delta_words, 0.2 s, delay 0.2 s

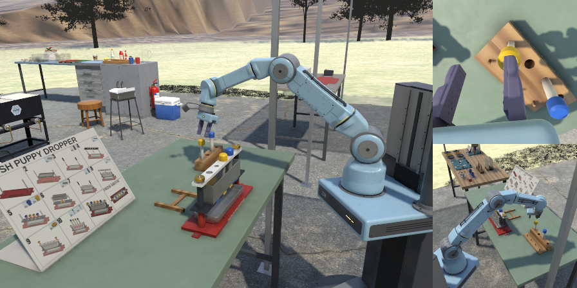R -79 423 1365, -28 94 -20, -58 0 81, 44. Camera 596, -1 33 94, 100 2 0

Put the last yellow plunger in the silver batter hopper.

R left 5 down 6 away 19 cw 1
